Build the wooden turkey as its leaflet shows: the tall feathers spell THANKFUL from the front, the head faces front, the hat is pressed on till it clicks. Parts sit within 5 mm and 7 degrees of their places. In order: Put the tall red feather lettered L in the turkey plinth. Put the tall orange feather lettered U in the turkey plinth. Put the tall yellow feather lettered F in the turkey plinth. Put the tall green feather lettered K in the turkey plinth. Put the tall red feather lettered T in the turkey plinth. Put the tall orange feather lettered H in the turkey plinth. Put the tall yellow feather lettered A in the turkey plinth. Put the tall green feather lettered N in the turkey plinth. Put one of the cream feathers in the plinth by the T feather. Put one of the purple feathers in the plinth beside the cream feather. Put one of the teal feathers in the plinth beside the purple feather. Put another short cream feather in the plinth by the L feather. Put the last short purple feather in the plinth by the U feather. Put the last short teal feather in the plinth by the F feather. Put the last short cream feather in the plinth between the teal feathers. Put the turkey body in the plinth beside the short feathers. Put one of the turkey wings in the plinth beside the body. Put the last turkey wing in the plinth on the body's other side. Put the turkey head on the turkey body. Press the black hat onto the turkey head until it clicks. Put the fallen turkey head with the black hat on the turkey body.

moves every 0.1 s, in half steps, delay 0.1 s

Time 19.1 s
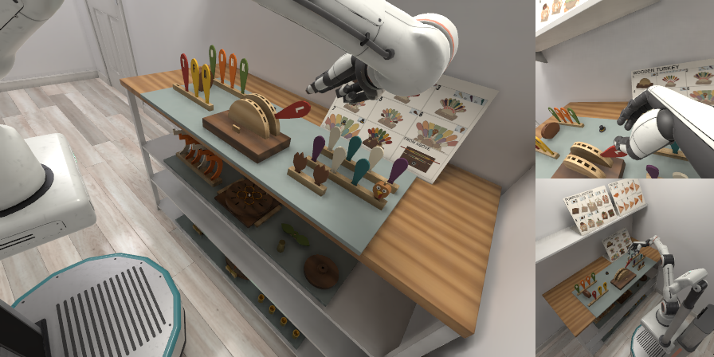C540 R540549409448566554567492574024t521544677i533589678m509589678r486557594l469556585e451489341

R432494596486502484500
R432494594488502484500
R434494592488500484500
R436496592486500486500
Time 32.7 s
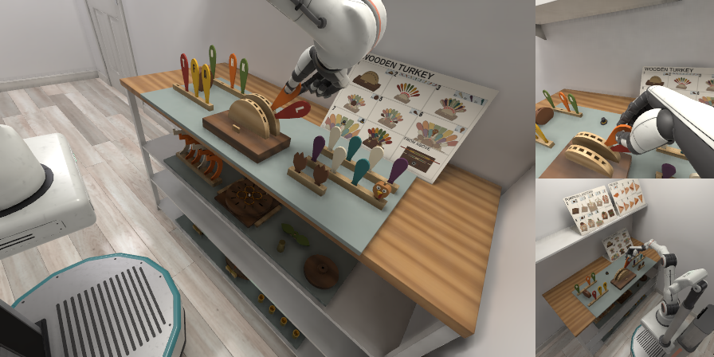C540 R528556413459577549566489574005t522554676i531582679m505580678r486557594l469556585e439479342

Rt500490500i501507500m501509500
R500494498i503506500m502507500
R506480490m503504500
R516464482i502501500
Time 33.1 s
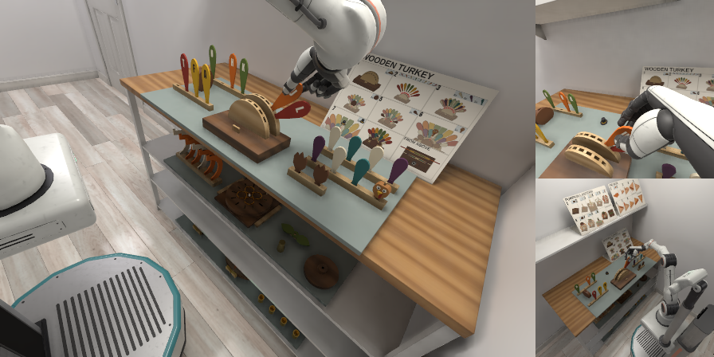C540 R528556413459577549566489574021t522545676i531588678m506588678r486557594l469556585e439479342

R524450476500500498500
R518446480498500498500
R484444506494500494500
R446448540490500490500
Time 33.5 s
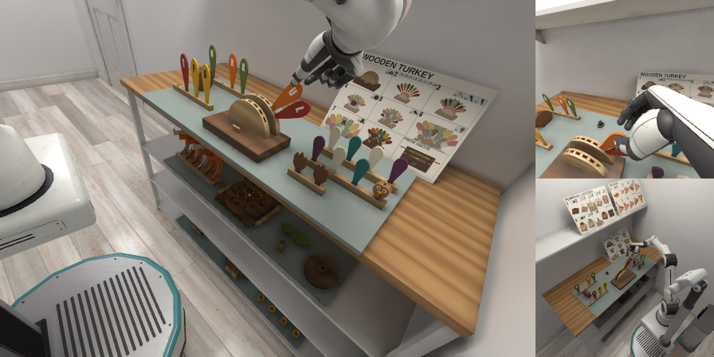C540 R533546409459578548566489574024t522544676i533589678m509589678r486557594l469556585e440479340

R420460562488500488500
R414474568486500486500
R412484570486500486500
R412488570486500486500
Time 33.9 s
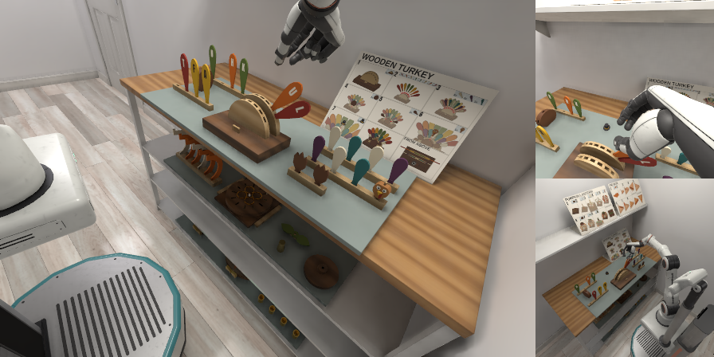C540 R519538420466584541566490575024t522544676i533589678m509589678r486557594l469556585e423469343

R412494570488500486500
R412496570488502488500
R410500570488502488500
R412500568488500486500
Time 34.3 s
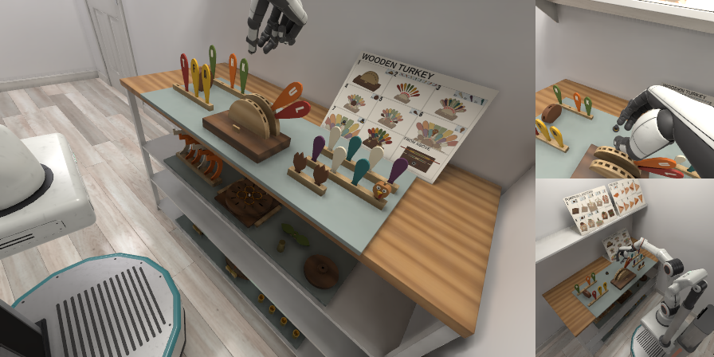C540 R501538436475591533565491575024t522544676i533589678m509589678r486557594l469556585e407463344

R416502566488500486500
R422502562490500488500
R430504554492500490500
R436504550492500490500
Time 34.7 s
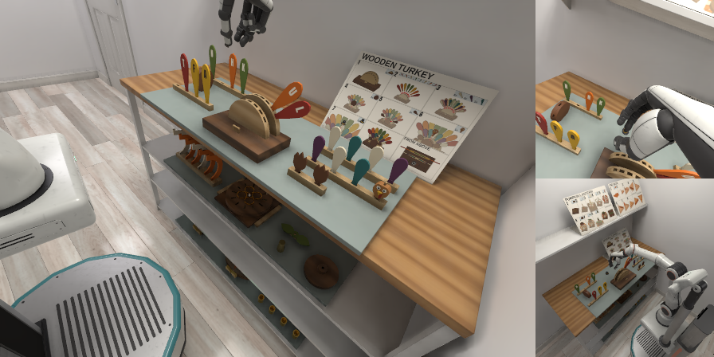C540 R483539450484596524565492575024t522544676i533589678m509589678r486557594l469556585e396461343

R440506546492500492500
R444506544492500492500
R444508544492500492500
R444510544494500492500
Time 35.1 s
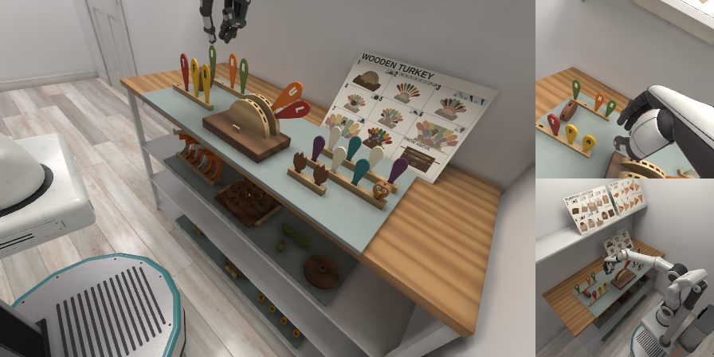C540 R469541462492598516565493576024t522544676i533589678m509589678r486557594l469556585e393461344

R446512542494500492500
R444514544494500492500
R442520546492500492500
R442528546492500492500
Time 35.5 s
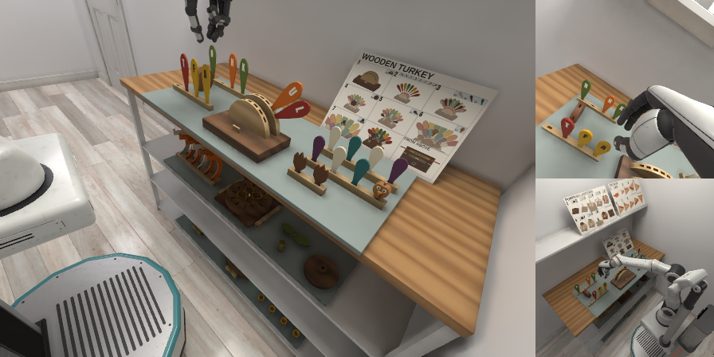C540 R459544471497599512565493576024t522544676i533589678m509589678r486557594l469556585e393461347

R446534542494500494500
R454540536494500494500
R468542522496500496500
R486536508
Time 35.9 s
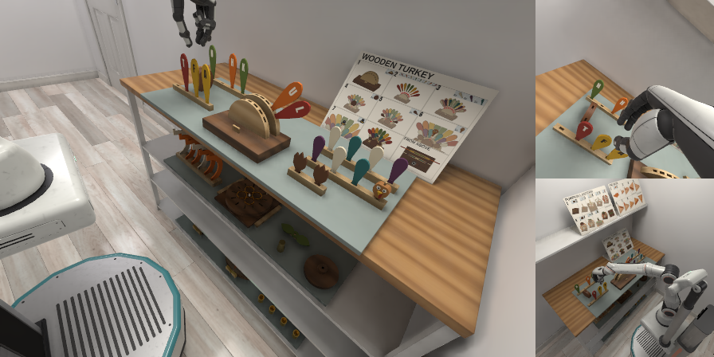C540 R447552480503600505565494576024t522544676i533589678m509589678r486557594l469556585e393463354

R496520500
hold
hold
hold
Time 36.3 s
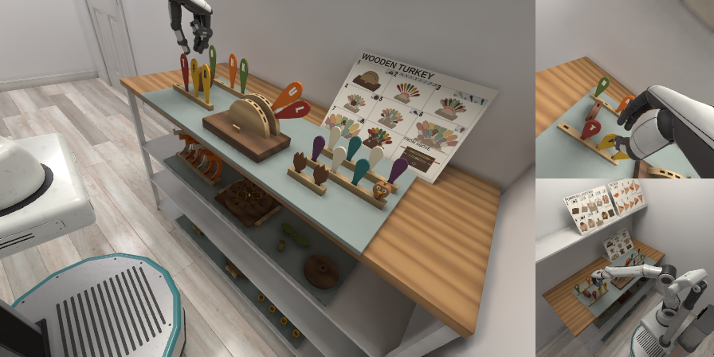C540 R445557482503600505565494576024t522544676i533589678m509589678r486557594l469556585e393464357

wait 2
R502498494
R504498494
R504498494
hold
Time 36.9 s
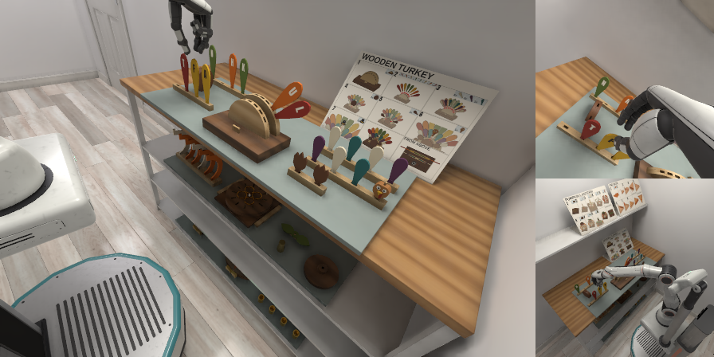C540 R446557482503600505565494576024t522544676i533589678m509589678r486557594l469556585e393463356

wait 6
R500500498
R500514498
R498532496
R498546496
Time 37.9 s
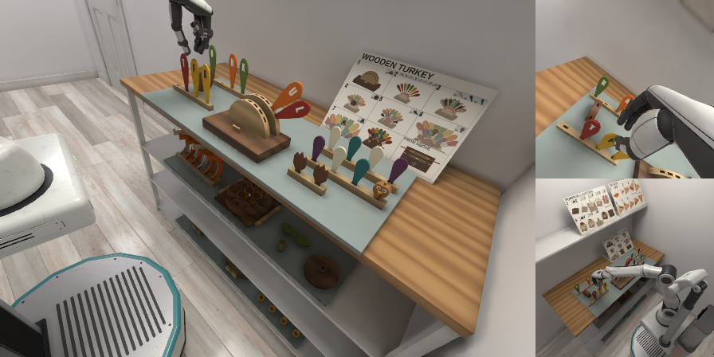C540 R446558482503600505565494576024t522544676i533589678m509589678r486557594l469556585e394464357

R500548498
R500544498
R500534496
R500516496
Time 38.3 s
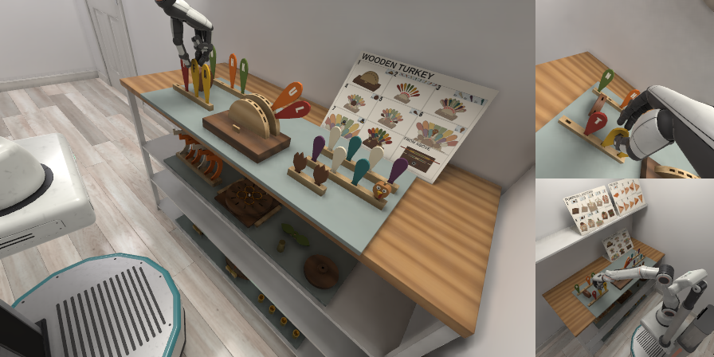C540 R446569482503600505565495576024t522544676i533589678m509589678r486557594l469556585e395465360

R500504496
hold
hold
Rt500508501i497495500m498495501
hold
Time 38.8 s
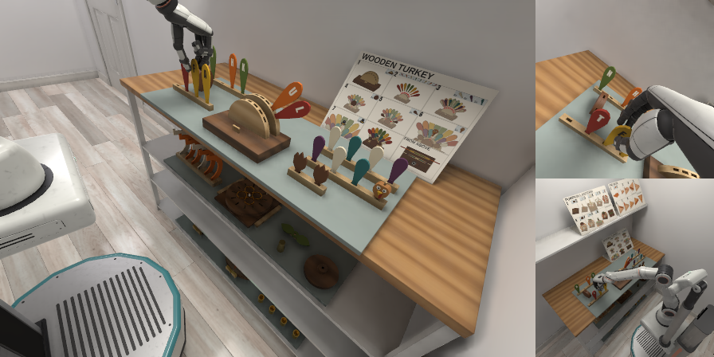C540 R446571481503600505565494576023t522544676i533589678m509589678r486557594l469556585e395465361

Rt500510500m498495501
Rt501509499i499495500m499494500
Ri500494499m499493499
Ri500493499
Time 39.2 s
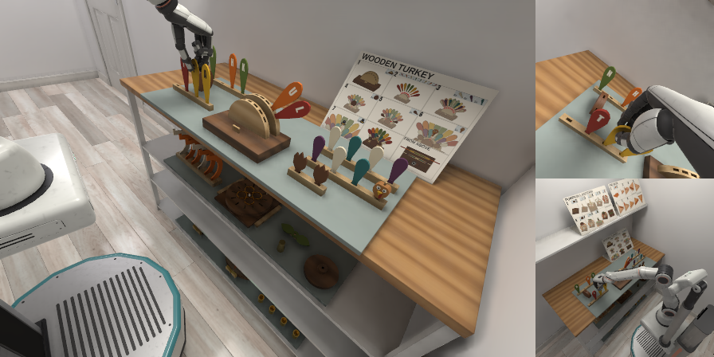C540 R446571481503600505565494576005t522556677i530583679m506581679r486557594l469556585e395465361

Rt500503499i499492498m500496499
Rt500505498i499492498m500495498
Rt499505497i499490496m500494497
Rt499506497i499489496m500494496
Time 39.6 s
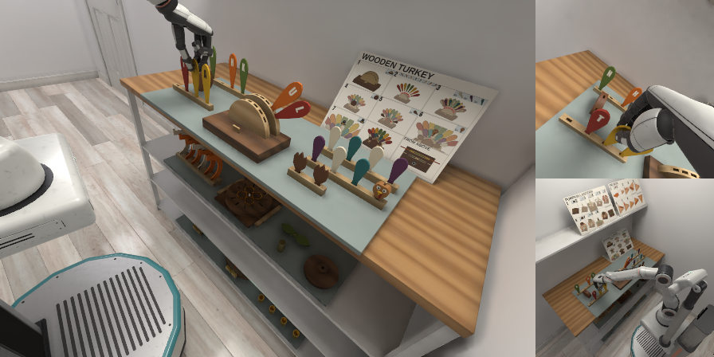C540 R446571481503600505565494576002t522555677i530579678m506578679r486557594l469556585e395465361

Rt499510496
Rt500515495i499490496
R500494498
R500480498
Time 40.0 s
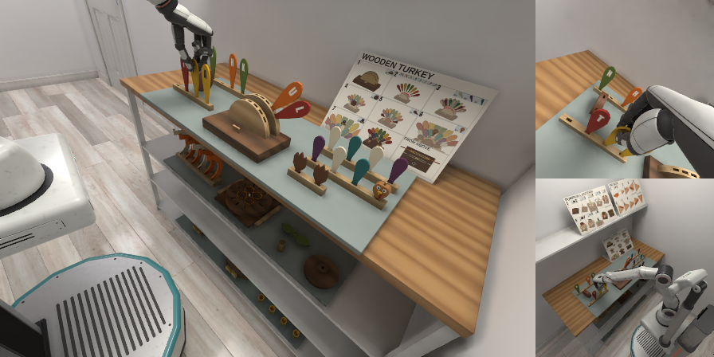C540 R446571481503600505565494576001t521554676i529576677m505576677r486557594l469556585e395465361

R500464496
R500450496
R500444496500498500500
R498436496498496502500
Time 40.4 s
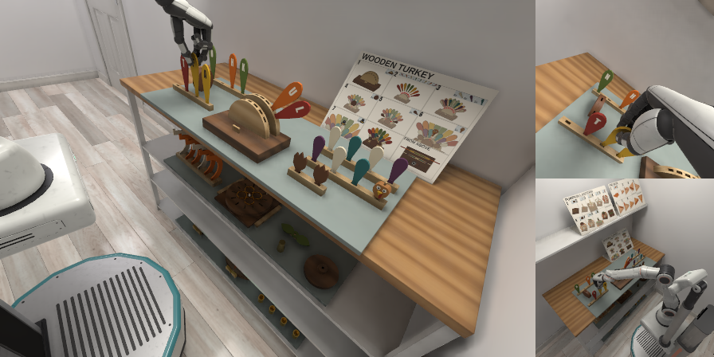C540 R446565481503600505565494576001t521554676i529576677m505576677r486557594l469556585e394464358

R496436490496494506500
R502438482496492508500
R512446468496494510500
R530460448494498514500
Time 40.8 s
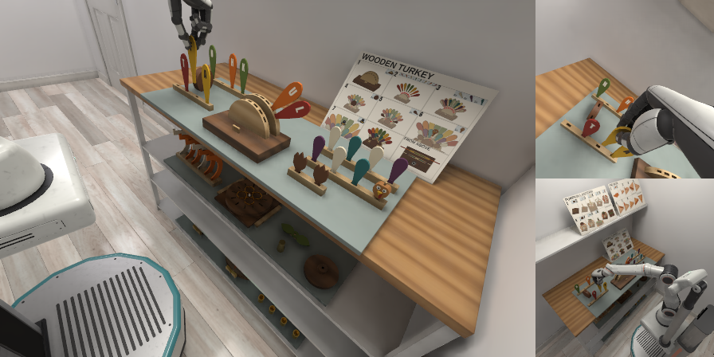C540 R445551480500600503562498579001t521554676i529576677m505577677r486557594l469556585e393463354

R548470430494500516500
R562480416496502516500
R568480414496502516500
R570478418498502516500
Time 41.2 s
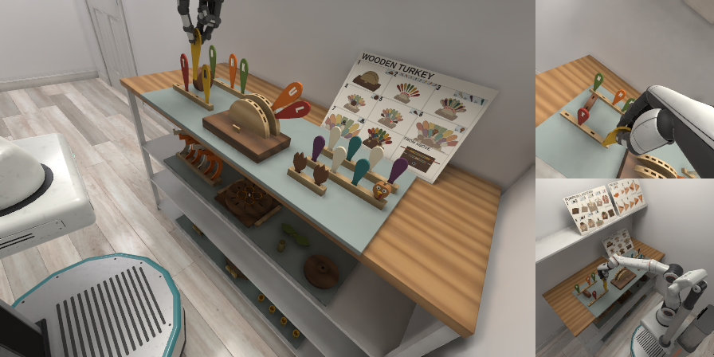C540 R454545466489599500561506579001t521554676i529576677m505577677r486557594l469556585e393462347

R576474420502502516500
R582474424506502516500
R586472432510502512500
R590470438512502510500
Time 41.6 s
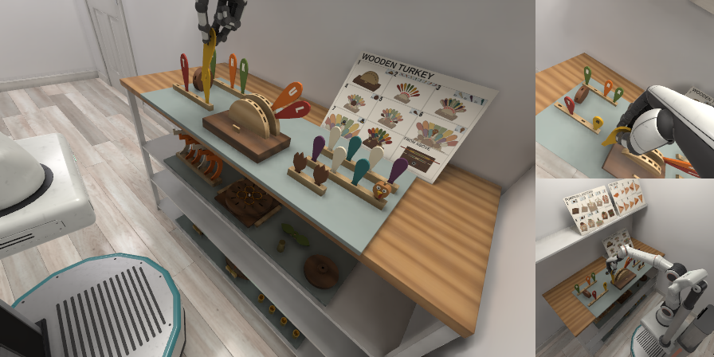C540 R471539447477597504560511579001t521554676i529576677m505577677r486557594l469556585e396462344

R592472442512502508500
R594478444512502504500
R594484446512504502500
R592488446512506500500
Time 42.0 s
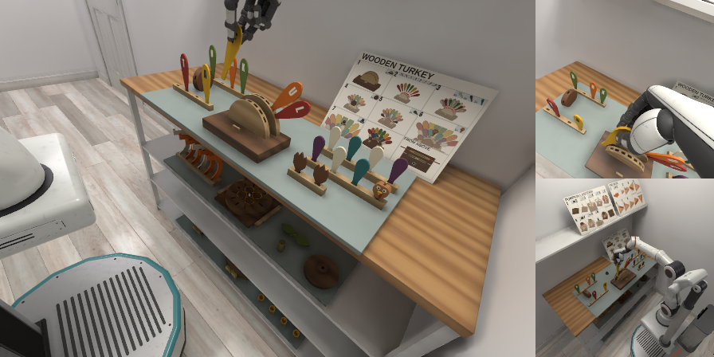C540 R491533436472595514561506579001t521554676i529576677m505577677r486557594l469556585e405463345

R596490446512506498500
R596494448512506498500
R592498450512506498500
R584504454512506498500
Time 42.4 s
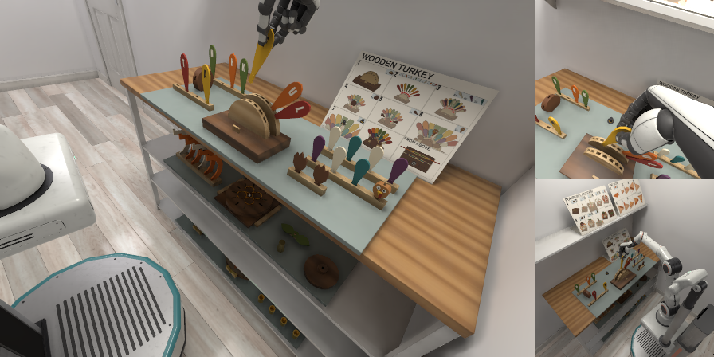C540 R512531425473593524564499577001t521554676i529576677m505577677r486557594l469556585e416467345

R572512462510506498500
R544524478506504498500
R516528494
R500518502502502498500
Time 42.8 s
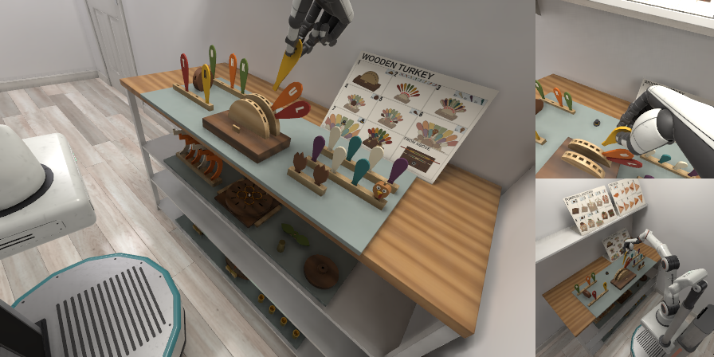C540 R526534418474592530566494575001t521554676i529576677m505577677r486557594l469556585e424470344

R496506500
hold
hold
hold
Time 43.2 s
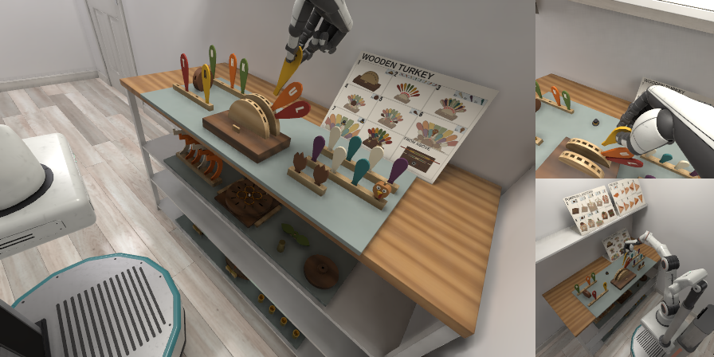C540 R526537419475592531567493574001t521554676i529576677m505577677r486557594l469556585e424469344

hold
R496498500
R496498502
hold
hold
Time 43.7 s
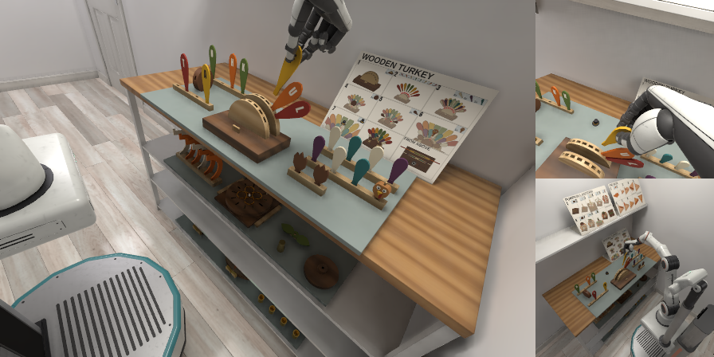C540 R526537419475592531567493574001t521554676i529576677m505577677r486557594l469556585e424469344

R496498498
hold
hold
hold
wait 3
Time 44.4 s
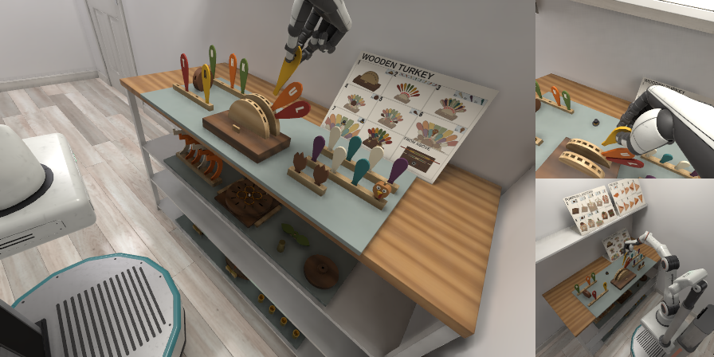C540 R525537419475592531567493574001t521554676i529576677m505577677r486557594l469556585e423469344

R488510500496502504500
R478524502492504506500
R480526504
R486522506496500500500
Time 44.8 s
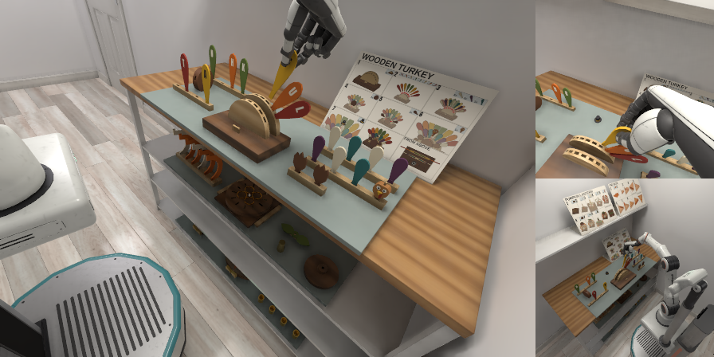C540 R523540420473592529568497573001t521554676i529576677m505577677r486557594l469556585e423469345

R490522504498500500500
R490524506
R490526506
R490526506
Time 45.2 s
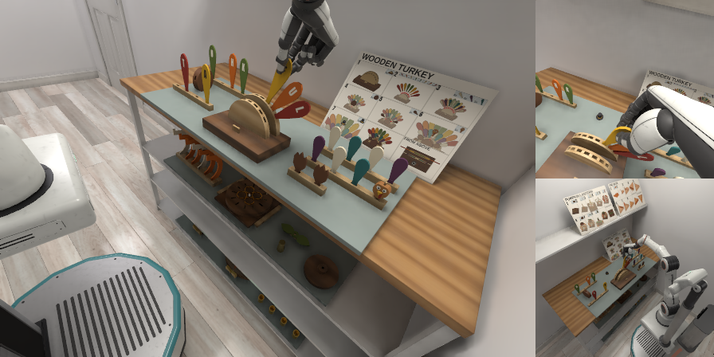C540 R521546421473592528568498573001t521554676i529576677m505577677r486557594l469556585e422469345

R492516504
hold
Rt500507499i500497499m500501501
Rt500511498i500495498m501501502
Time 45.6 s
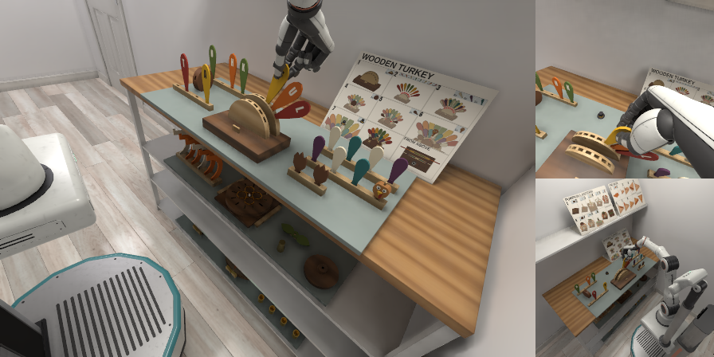C540 R520549422473592528568498573001t521554676i529576677m505577677r486557594l469556585e422469346

Rt500508499i500496498
Rt500502499i500498499m500498499
Rt500498500i500499500m499498498
Rt500497499i499500500m499499498
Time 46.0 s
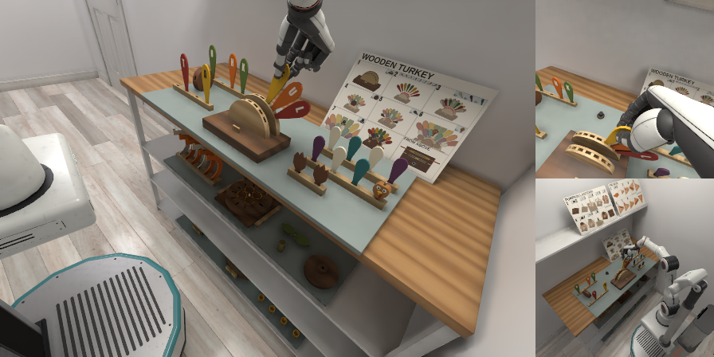C540 R520549422473592528568498573003t521553677i530578677m505578678r486557594l469556585e422469346

Rt500498500i499501500m500501499
Rt500498499i499502499m500502499
Rt500494500i500506500m500506500
Rt501493500i502509501m501509501
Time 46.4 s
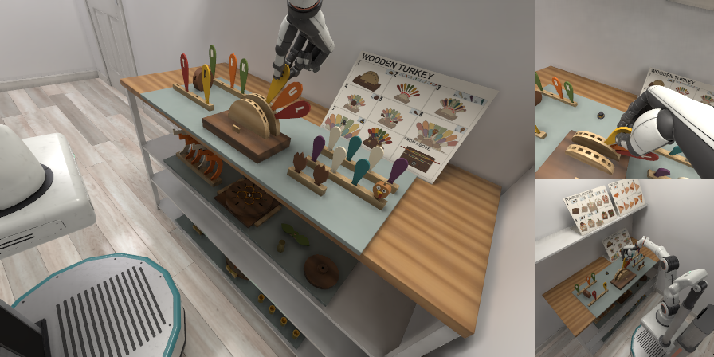C540 R520549422473592528568498573007t520551676i529579677m505579677r486557594l469556585e422469346

R498494498i503508501m503508501
R502480492i504505500
R508462488t500499500i503503500m502502500
R514446484t500499500m501501500
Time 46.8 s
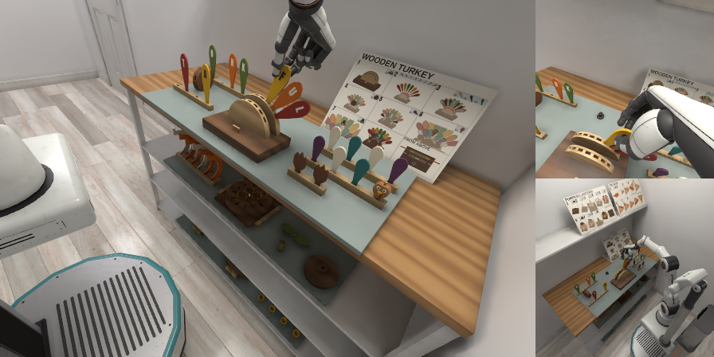C540 R521546421473592528568498573022t521545677i533588678m508588678r486557594l469556585e422469346

R514440490
R500442518498500498500
R482450552494500494500
R466464578492498490500
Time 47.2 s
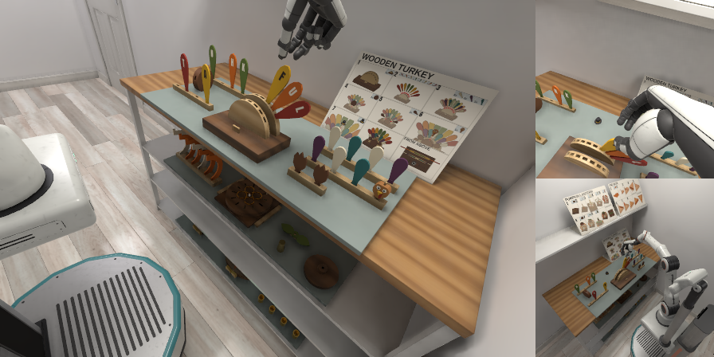C540 R522534423474593527568498573024t521544677i534589678m509589678r486557594l469556585e422469345

R456478592492498488500
R454494596494498488500
R454500598494500488500
R454508596494500490500
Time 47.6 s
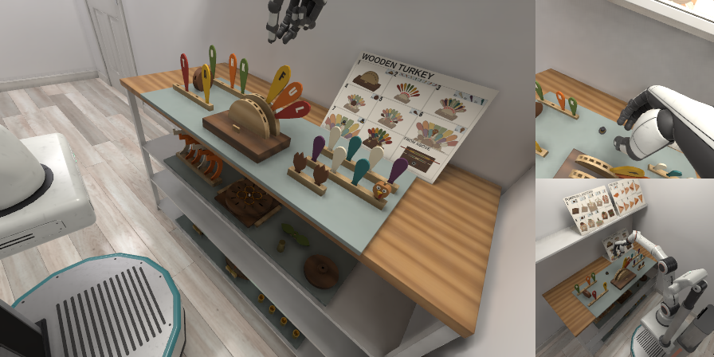C540 R514531442481596521567497574024t521544677i534589678m509589678r486557594l469556585e417468351

R456510594494498490500
R456514596494498488500
R456514594496500488500
R456518592496500488500
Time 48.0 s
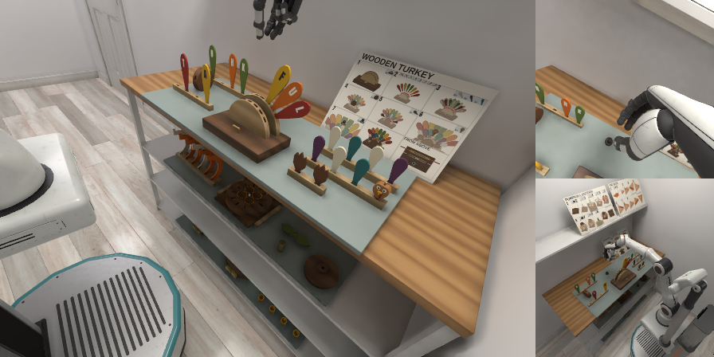C540 R505534464488598514566497575024t521544677i534589678m509589678r486557594l469556585e415469358

R456520592494500488500
R456526594494498490500
R458530592496498490500
R460538586496500490500
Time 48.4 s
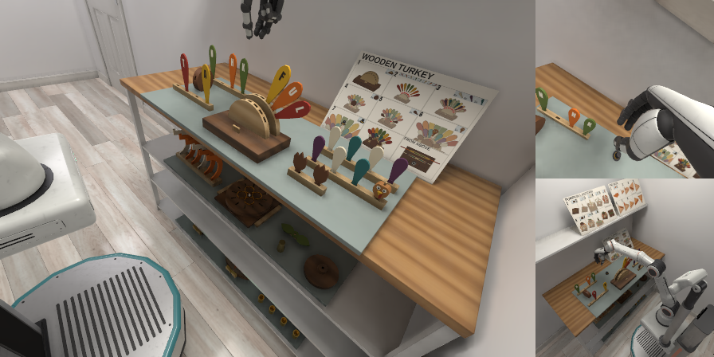C540 R497540484495599509566496575024t521544677i534589678m509589678r486557594l469556585e415473368

R460542582496500490500
R468548568496498492500
R476552550498498494500
R486548528500500496500
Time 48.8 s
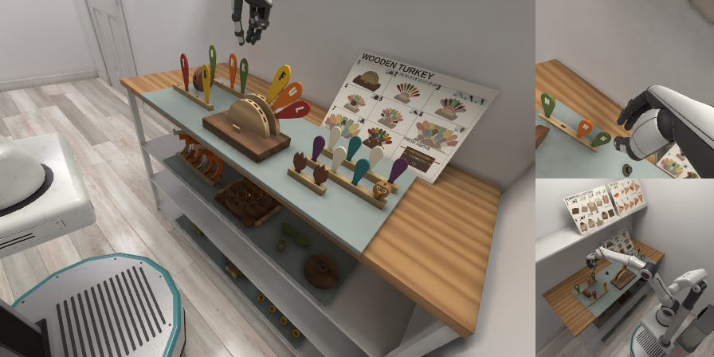C540 R489550501502600504565496576024t521544677i534589678m509589678r486557594l469556585e415479380

R494536510
R498520500
R500506496
hold
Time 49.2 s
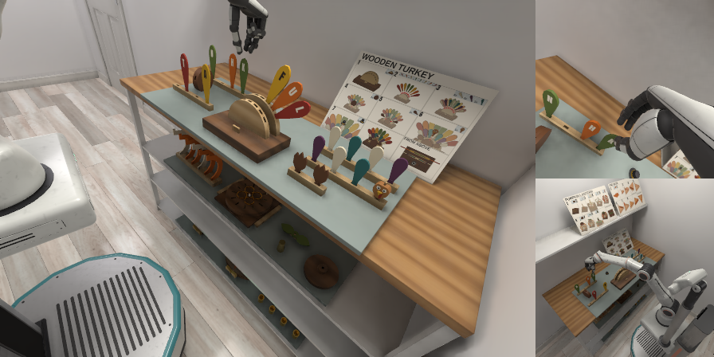C540 R488557504503600504565495576024t521544677i534589678m509589678r486557594l469556585e415482384

hold
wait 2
R502496494
hold
hold
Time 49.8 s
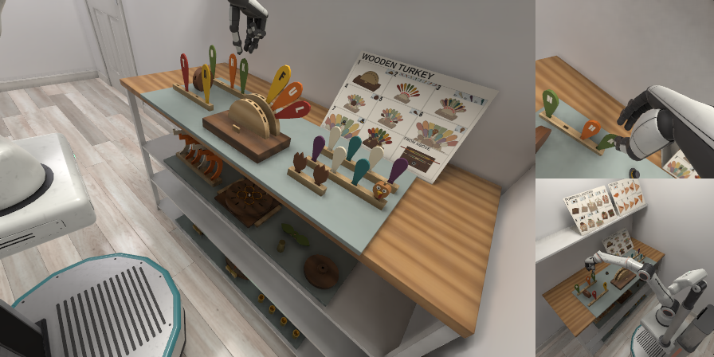C540 R488557503503600505565495576024t521544677i534589678m509589678r486557594l469556585e415482384

hold
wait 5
R500516496
R500534496500500498500
R500548496
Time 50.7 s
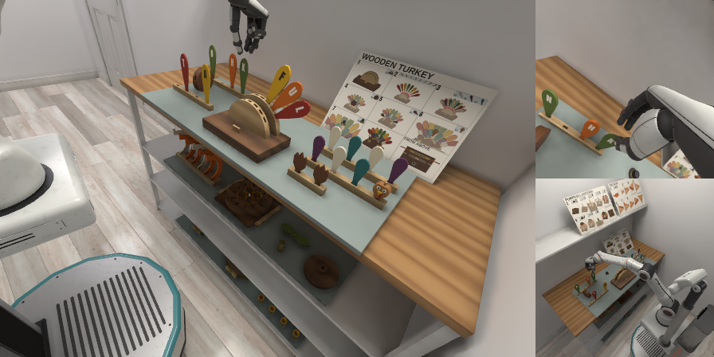C540 R488559503503600504565495576024t521544677i534589678m509589678r486557594l469556585e416482384

R498548498
R500546496
R500536498
R500518496
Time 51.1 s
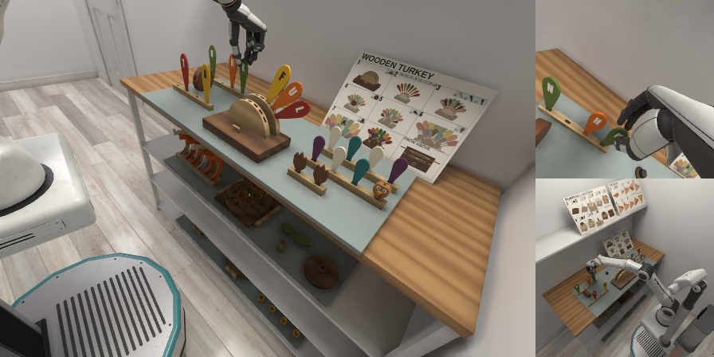C540 R488569503504600504565494576024t521544677i534589678m509589678r486557594l469556585e416483385

hold
hold
hold
Rt501509500i497495500m498495500
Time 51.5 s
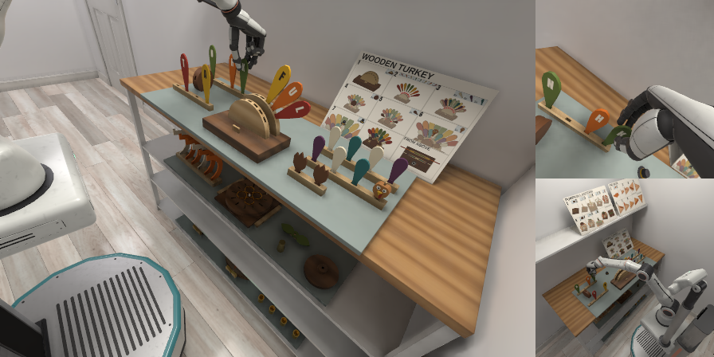C540 R489571503504600504565494576024t521544677i534589678m509589678r486557594l469556585e416483385

Rt500509500
Rt501510500m498495501
Rt501508499i499495500m498495500
Rt501506499i499495500m499495500
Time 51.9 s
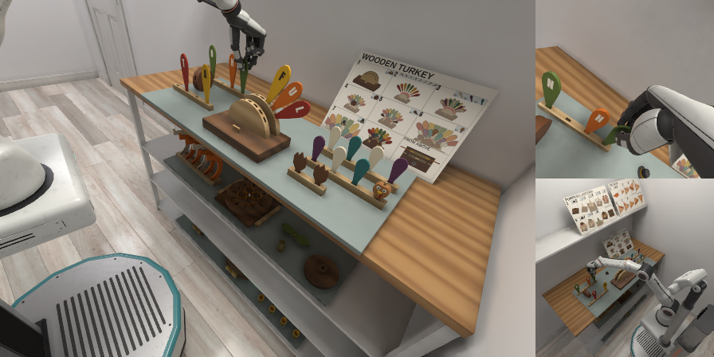C540 R489571503504600504565494576009t522554677i531584678m506584679r486557594l469556585e416483385

Rm500494499
Rt500503499i499494499
Rt500506499i500494499m500494499
Rt499508498i500493498m500494499
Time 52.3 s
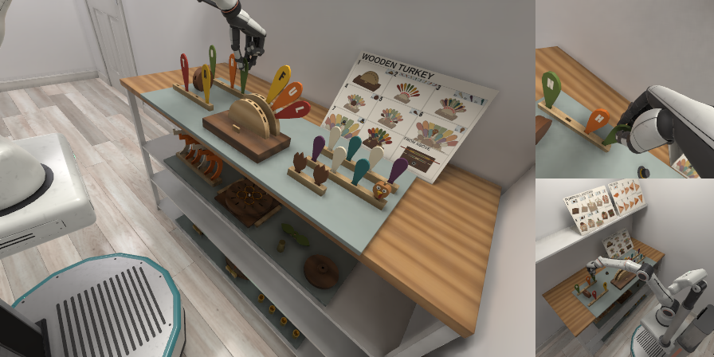C540 R489571503504600504565494576002t523556676i530580678m506579678r486557594l469556585e416483385

Rt499511497i500491497m500493498
Rt499514496i500489496
Rt500517495m500494497
R500496498
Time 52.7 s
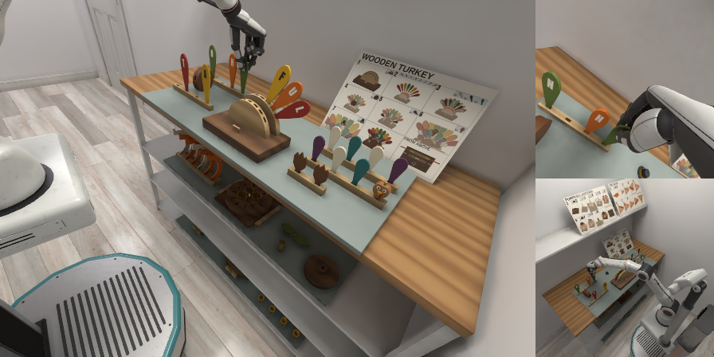C540 R489571503504600504565494576001t522556677i531578678m505577679r486557594l469556585e416483385

R500484498
R500468496
R500454492
R504450484
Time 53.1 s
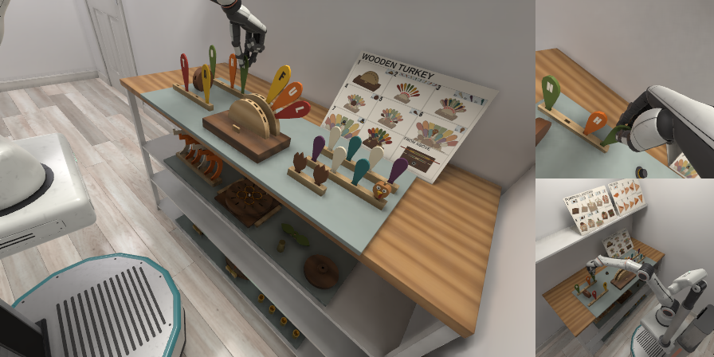C540 R489565503504600505565494576001t522556677i531578678m505578679r486557594l469556585e416482384

R512448466502500502500
R520446444
R526448426502500504500
R528450416502500504500
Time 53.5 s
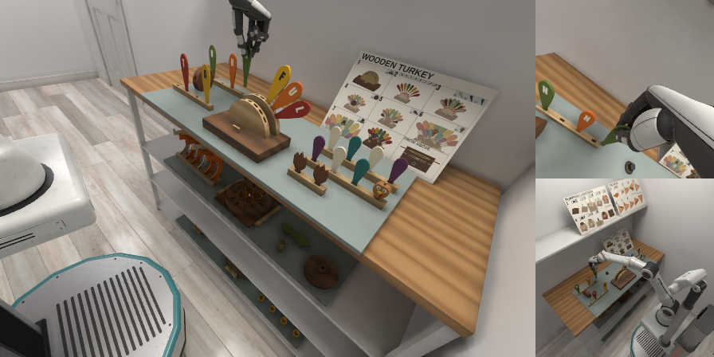C540 R492556495503600506565494576001t522556677i531578678m505578679r486557594l469556585e415478379

R532454410502500504500
R532458410502500504500
R532460410502500504500
R532460408502500504500
